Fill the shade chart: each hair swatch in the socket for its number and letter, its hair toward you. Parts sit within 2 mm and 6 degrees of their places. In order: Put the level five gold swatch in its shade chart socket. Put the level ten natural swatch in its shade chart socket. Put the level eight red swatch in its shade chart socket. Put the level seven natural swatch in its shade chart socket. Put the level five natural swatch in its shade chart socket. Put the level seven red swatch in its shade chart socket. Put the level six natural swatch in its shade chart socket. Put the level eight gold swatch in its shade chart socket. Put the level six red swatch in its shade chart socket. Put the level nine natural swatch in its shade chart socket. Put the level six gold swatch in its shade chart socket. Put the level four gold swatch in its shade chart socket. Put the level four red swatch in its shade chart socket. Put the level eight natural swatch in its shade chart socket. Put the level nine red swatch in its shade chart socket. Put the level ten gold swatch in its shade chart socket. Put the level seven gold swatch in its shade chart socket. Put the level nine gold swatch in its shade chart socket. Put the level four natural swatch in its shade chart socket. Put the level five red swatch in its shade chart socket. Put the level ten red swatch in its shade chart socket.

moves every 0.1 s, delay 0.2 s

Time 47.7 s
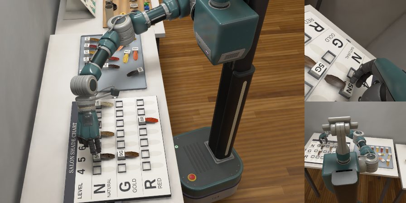C547 R451747434502600497511497401034t515522624i524571625m506571625r490542563l478539557e472698534

R499500560r500499501
R499500560501499500500r500499501
R499500559e497501556
R499500558e501500555
R499500558501498500500e505500555
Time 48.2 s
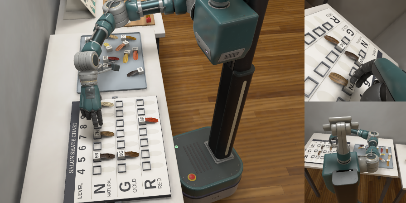C547 R450746464501600497512497401034t515522624i524571625m506571625r490540565l479539559e464700565

R498500559e508501552
R498500559e511499551
R498500558
R499499558501499500500
R499499558
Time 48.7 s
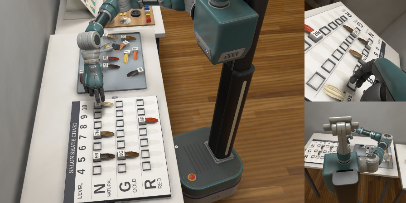C547 R448746494501600498514498401034t515522624i524571625m506571625r490540566l479539559e467699594

R499500558
R498500558500499500500
R498500558e527493541
R498499558501498500500e528491538
R499499558e528490534
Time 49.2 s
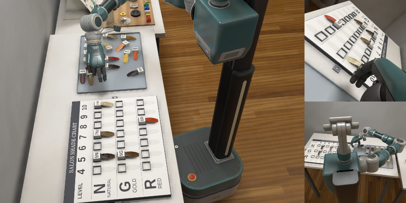C547 R447746524500600498515498401034t515522624i524571625m506571625r490540566l479539559e479699618

R499499557
R498500557
R498501556500499500500
R499503550
R500508535501499500500
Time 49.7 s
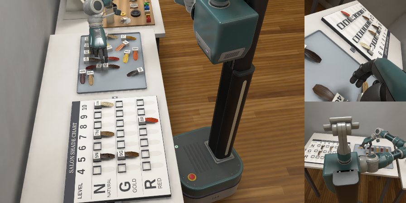C547 R446746554500600499517499401034t515522624i524571625m506571625r490540566l479539559e494694635

R500511520
R500508508
hold
hold
hold
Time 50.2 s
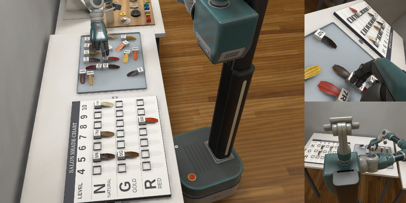C547 R445750568500600499518499402034t515522624i524571625m506571625r490540566l479539559e502693641

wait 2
R502499498
R502499497
hold
R501499499
hold
R501502500
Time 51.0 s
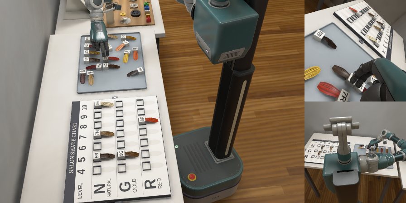C547 R445750567500600499518499402034t515522624i524571625m506571625r490540566l479539559e501693641

R501510501
R501518502
R501521501
R501519500t500503500i500496500m500496500
R501513499t500504500i500495500m500495500
R501507500i500495500m500495500
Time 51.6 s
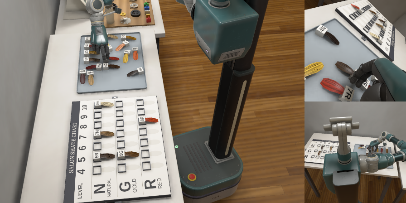C547 R445756568500600499518499402034t515522624i524571625m506571625r490540566l479539559e501694641

Rt500503500i500495500m500495500
Rt500503500i500499500m500495500
Ri500498499m500499499
Rt501508498i499496499m500497498r500500498l500500499
Rt501513496i499494498m500495497r500500497l501500497
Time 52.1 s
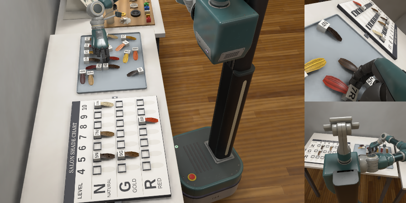C547 R445760568500600499518499402026t515525624i524566626m506566626r490540566l479539559e501695640

R502500499
R502498499t501513497i499492498m499493498r500500497
R501491499r500500497l500500498
R501482497l500500498
R504473492m500494498r500500497l500500498
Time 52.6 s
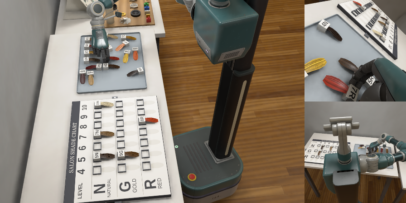C547 R445760568500600499518499402024t515527624i523566625m507566625r490540562l479539556e501695640

R509469483r500500497l500501498
R515474467
R520484454500501500500i500494499r499501498l500501498e487498491
R523492447
R523497447500501500500
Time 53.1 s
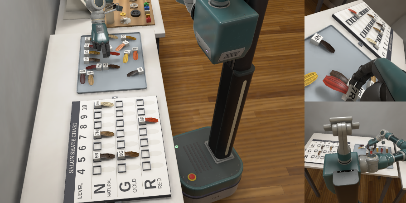C547 R448748561500600499518499402023t515527624i523565625m506565625r491540558l479540553e500693640

R524499447500501500500i499493498r500501499l500501499
R524499447499502500500
R524499446
R524500447500501500500r500502499l500501499
R524500447500501501500e474505467
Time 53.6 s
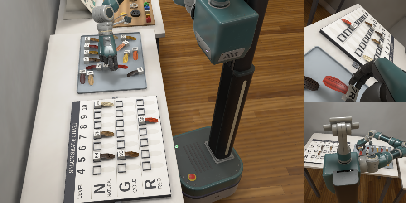C547 R459746535500600499516499401023t515527624i524565625m506565625r490541557l478541552e489696631

R524500447500502501500e474504462
R524499447e475504459
R524499447499502500500e477506456
R524499447e479505452
R524500447500501500500
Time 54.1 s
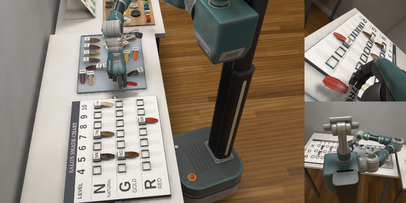C547 R471746507500600500513500401023t515527624i524565625m506565625r490543556l478542551e475699612

R523499447500501500500
R523500447500502500500
R524500448
R524501448
R523503450499501501500e499502448
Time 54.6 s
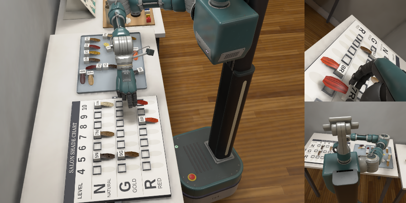C547 R482746480500600500511500401023t515527624i524565625m506565625r490543556l478542551e466701586

R520507456
R514512470499501500500
R508515485
R503510495
hold
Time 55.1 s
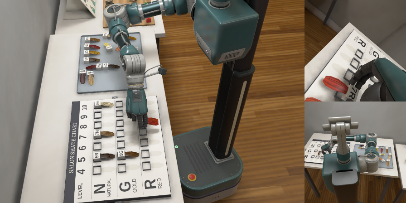C547 R492749457500600499510499400023t515527624i524565625m506565625r490543556l478542551e465704561

hold
R502503499500499499500
R501507498500498498500
R501509499
R501508500
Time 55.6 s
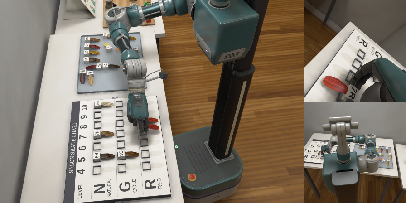C547 R492752456501600499510499400023t515527624i524565625m506565625r490543556l478542551e466706560

R501507500
R501506499t501510498i499495499m500496499
R501505499501500500500t500503500i500498500m500499500
Rt500499500i500501500m500501500
R502501500t500499500i500501500m500501500
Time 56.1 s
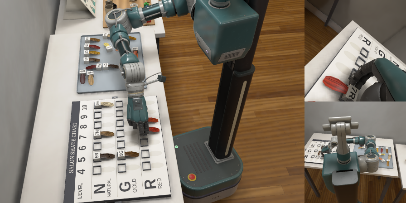C547 R492756456502600499511499401024t515527624i524565625m506565625r490543556l478542551e467708560

Rt500498500i500502500m500502500
Rt500498500i500503500m500503500
Rt500497500i500504500m500504500
Ri500504500m500504500r500498502l500499502
Rr500499504l500499503
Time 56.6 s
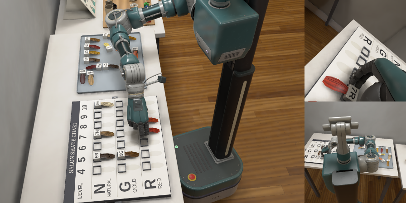C547 R492757456503600500511499401030t515524624i524568626m506568625r490543556l478542551e467709560

R501496499r500497505l500499503
R501489499r500499506l501498505
R498481505l501499503
R492475515r500500504
R482476528l500500502
